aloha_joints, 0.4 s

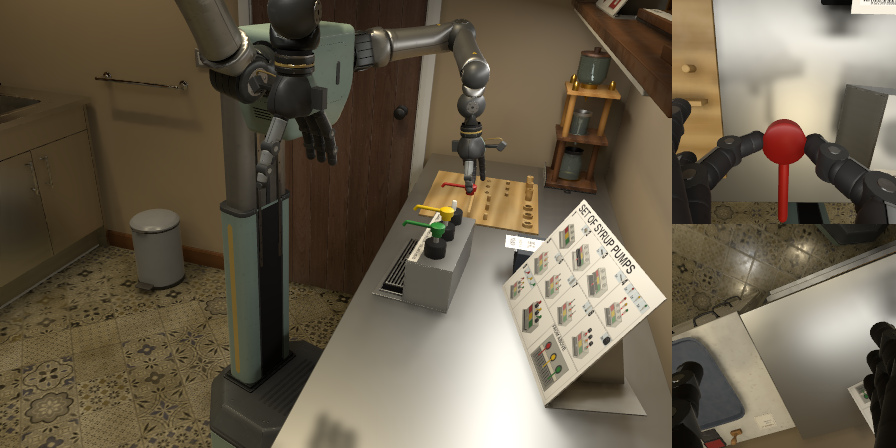R joints -10 139 6 94 -76 47 18, 449 -499 1320, 0 0 -100, 0 100 0, 126, tips 0 -75 145, 23 74 147, 0 74 147, -23 74 147. L joints 105 59 -115 123 -74 -7 -104, 462 298 1039, 13 3 -99, 24 -97 0, 28, tips 0 24 144, 23 -78 145, 0 -22 146, -23 -79 144. Torso joints 859. Base. Camera 974 -1141 1626, -51 74 -44, 82 58 3
[1.838, 1.027, -1.999, 2.141, -1.296, -0.126, -1.820, 0.22, 0.000, 0.024, 0.144, 0.023, -0.078, 0.145, 0.000, -0.022, 0.146, -0.023, -0.079, 0.144, -0.174, 2.433, 0.098, 1.649, -1.319, 0.829, 0.315, 1.00, 0.000, -0.075, 0.145, 0.023, 0.074, 0.147, 0.000, 0.074, 0.147, -0.023, 0.074, 0.147, 0.859, 0.000, 0.000, 0.000]

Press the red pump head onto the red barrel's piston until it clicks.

[1.973, 0.762, -2.035, 2.201, -1.267, -0.011, -1.537, 0.10, 0.000, 0.004, 0.136, 0.023, -0.078, 0.145, 0.000, 0.007, 0.133, -0.023, -0.079, 0.144, -0.172, 2.435, 0.097, 1.647, -1.321, 0.832, 0.312, 1.00, 0.000, -0.075, 0.145, 0.023, 0.074, 0.147, 0.000, 0.074, 0.147, -0.023, 0.074, 0.147, 0.858, 0.000, 0.000, 0.000]
